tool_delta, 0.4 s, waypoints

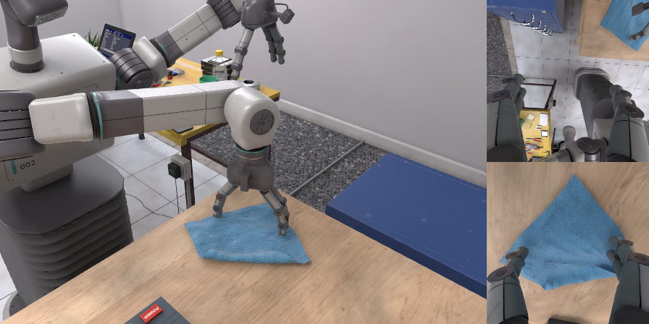R 17 531 609, 0 100 -1, 95 0 -31, 123, tips 0 -71 146, 12 69 147, -12 69 147. L 35 299 871, 0 100 0, -67 0 -74, 126, tips 0 75 145, 12 -74 147, -12 -74 147. Camera 563, 0 54 84, 100 -1 0

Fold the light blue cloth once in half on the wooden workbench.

R500499514500500500501i500500500m500500500 L500500500500500500500
